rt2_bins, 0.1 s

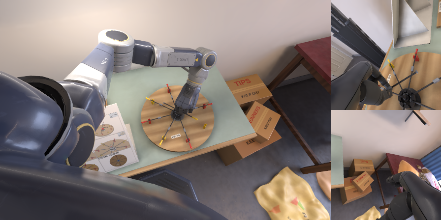R 363 -402 1252, 0 0 -100, 100 0 0, 96, tips 15 -12 123, 21 106 124, 4 106 125, -13 107 122, -28 104 102. L 413 106 893, -6 1 -100, 100 -5 -6, 0, tips 15 -39 125, 16 -57 126, 6 -45 65, -10 -41 59, -21 -41 53. Base. Head 25 62. Camera 92 26 1505, 42 20 -88, 42 -91 0

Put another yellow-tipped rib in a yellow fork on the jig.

0 128 128 128 128 128 128 0 128 128 128 128 128 128 128 128 128 128 128 128 128 128 128 131 109 126 128 128 128 255 128 128 128 128 128 128 128 128 128 128 128 128 128 128 128 128 128 128 128 128
